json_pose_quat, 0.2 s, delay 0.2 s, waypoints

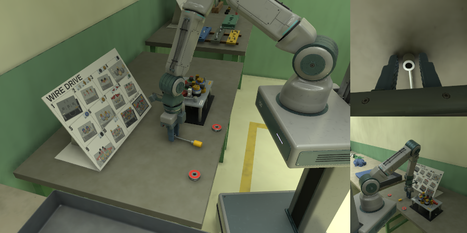R 493 -50 17, -1 0 -100, -49 -87 0, 29. Base. Camera 512 746 677, -3 -81 -58, -100 4 -1
{"arm": {"position": [0.493, -0.050, 0.017], "rotation": [0.001, -0.968, 0.252, 0.006], "gripper": 0.029}, "base": [0.000, 0.000, 0.000]}

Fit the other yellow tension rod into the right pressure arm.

{"arm": {"position": [0.493, -0.050, 0.057], "rotation": [0.002, -0.947, 0.321, 0.007], "gripper": 0.000}, "base": [0.000, 0.000, 0.001]}
